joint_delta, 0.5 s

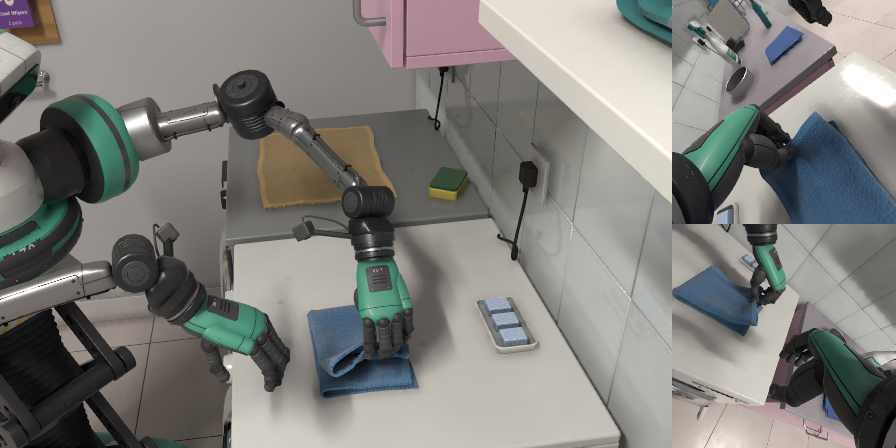R joints 108 23 -88 81 -95 61 -161, 605 36 145, 1 0 -100, 74 67 1, 44, tips 15 17 124, 21 76 125, 4 76 126, -13 77 122, -28 79 109. L joints -60 138 56 68 132 -45 -35, 665 235 71, 0 0 -100, -72 70 0, 0, tips 15 -36 125, 22 -51 126, 3 -50 125, -12 -47 122, -28 -49 110. Torso joints 198. Camera 1142 -403 786, -55 65 -53, 78 62 -5

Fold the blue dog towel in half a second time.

Rt500499500i501500500l500500500 L501500500501500500501500t506458477i497524488m502511494r500500500l501499500
